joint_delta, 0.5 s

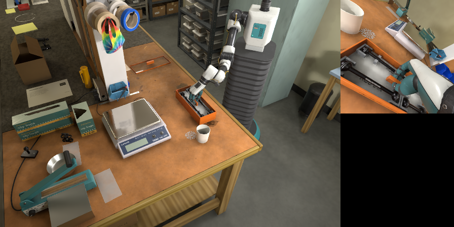R joints 48 -4 55 -28 -75 41, 665 -262 62, -1 -2 -100, 78 -63 1, 7, tips 15 37 124, 23 58 125, 6 58 125, -10 43 56, -22 42 51. Torso joints 452. Base. Camera 1864 63 1120, -67 -28 -69, -39 92 0

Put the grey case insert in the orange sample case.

R500500499500501500510t500494500i500504500m500504500r500499501l500499501 B500500500
